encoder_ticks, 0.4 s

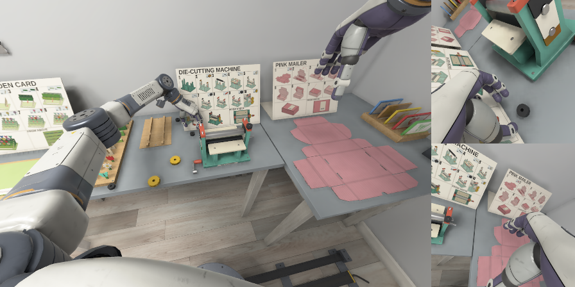R joints 123 42 -80 109 -90 98 -113, 481 -137 405, 0 0 -100, 100 0 0, 96, tips 15 -12 123, 21 106 124, 4 106 125, -13 107 122, -28 104 102. L joints 78 35 -76 46 114 -78 -77, 671 268 56, 0 0 -100, -14 99 0, 44, tips 15 -17 124, 24 -76 125, 6 -76 126, -10 -40 66, -22 -39 60. Torso joints 626. Base. Camera 128 18 538, 67 16 -72, 23 -97 0
3452,2521,1143,3286,1025,3168,763,96,15,-12,123,21,106,124,4,106,125,-13,107,122,-28,104,102,2931,2451,1180,2570,3348,1166,1170,44,15,-17,124,24,-76,125,6,-76,126,-10,-40,66,-22,-39,60,626,0,0,2048

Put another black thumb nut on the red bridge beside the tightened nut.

3452,2521,1143,3286,1025,3169,763,96,15,-12,123,21,106,124,4,106,125,-13,107,122,-28,104,102,2925,2456,1180,2580,3346,1173,1173,41,15,-20,124,24,-74,125,6,-73,125,-10,-40,65,-22,-39,60,626,0,0,2048
